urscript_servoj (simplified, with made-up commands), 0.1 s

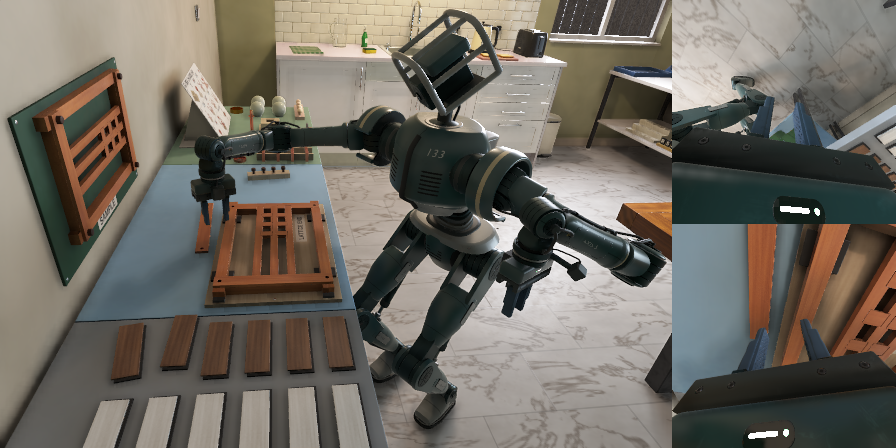R joints 79 47 -68 74 -101 101 121, 550 -340 77, 1 0 -100, -99 11 -1, 46. L joints -38 74 62 131 95 -116 -64, 260 418 131, 0 0 -100, 100 -5 0, 28. Torso joints 253. Base. Camera 995 711 712, -56 -66 -50, -78 63 5
right: servoj([1.3746, 0.8227, -1.1858, 1.2914, -1.7695, 1.7558, 2.1095])
right: rq_move(150)
left: servoj([-0.6640, 1.2861, 1.0890, 2.2826, 1.6599, -2.0196, -1.1184])
left: rq_move(191)
set_torso([0.253])
set_base([0.000, 0.000, 0.0000])

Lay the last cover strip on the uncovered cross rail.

right: servoj([1.3717, 0.8682, -1.1738, 1.2172, -1.7801, 1.7467, 2.1510])
set_base([0.000, 0.000, 0.0005])
